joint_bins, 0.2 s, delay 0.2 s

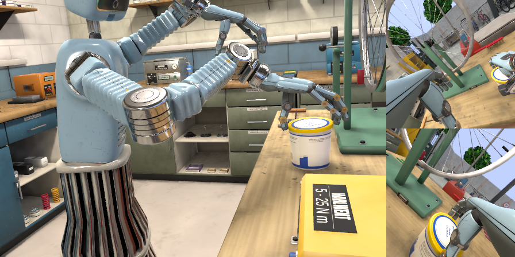R joints 49 66 -28 114 35 -78 58, 624 -265 116, 10 -1 -99, 98 -18 10, 107, tips 16 28 126, 25 151 127, 6 151 129, -12 169 119, -28 152 106. L joints 120 45 -68 112 74 -97 92, 493 -47 299, 0 0 -100, -100 0 0, 108, tips 16 -23 126, 25 -155 127, 6 -155 127, -11 -156 122, -28 -156 103. Torso joints 350. Camera 321 -1152 331, 1 97 -23, 100 -3 -9

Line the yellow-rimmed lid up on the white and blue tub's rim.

132 126 125 124 130 123 124 245 128 128 128 128 128 128 128 128 128 128 128 128 128 128 128 128 128 128 128 128 128 128 255 128 128 128 128 128 128 128 128 128 128 128 128 128 128 128 128
